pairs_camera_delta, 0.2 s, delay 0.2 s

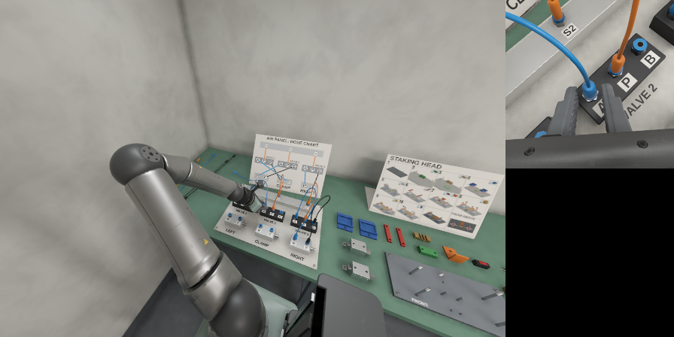R 54 183 834, 57 40 71, 47 56 -69, 24. Base. Head -67 39. Camera 730, 0 -78 -63

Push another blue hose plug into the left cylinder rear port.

position x=-11 y=-10 z=-16 rotation rx=+0.0 ry=+1.6 rz=+1.2
